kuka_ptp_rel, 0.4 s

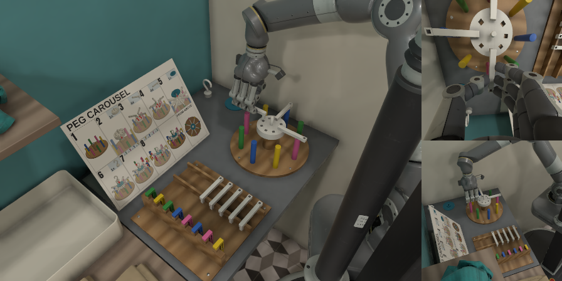R joints -18 33 33 90 -34 76 -122, 473 400 146, -10 4 -99, -89 45 10, 6, tips 0 -16 175, 30 13 177, 0 13 178, -30 14 178. Torso joints 678. Base. Camera -388 292 847, 68 20 -71, 24 -97 -4

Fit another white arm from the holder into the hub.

PTP_REL {A1 0.23, A2 1.10, A3 0.13, A4 -0.41, A5 0.23, A6 -0.02, A7 -0.87}
GRIP(0.0)
